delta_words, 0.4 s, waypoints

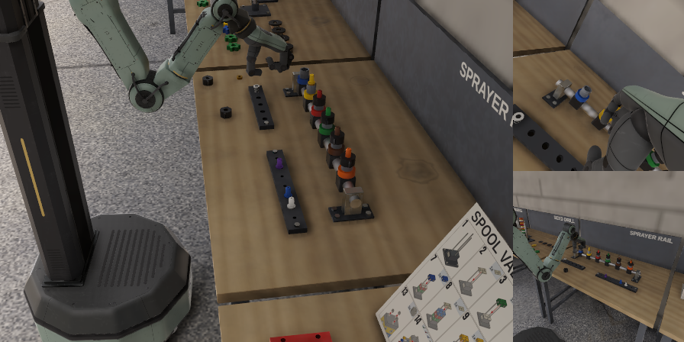R 34 743 1536, 4 100 0, 97 -4 26, 28, tips 22 24 129, 22 89 130, 8 53 89, -13 48 80. Base. Camera 1685, 0 58 82, 100 1 0

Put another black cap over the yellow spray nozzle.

R left 86 down 40 away 6 ccw 6 tipleft 2 open 1t500500500i500500500m500500500r500500500 B500500500
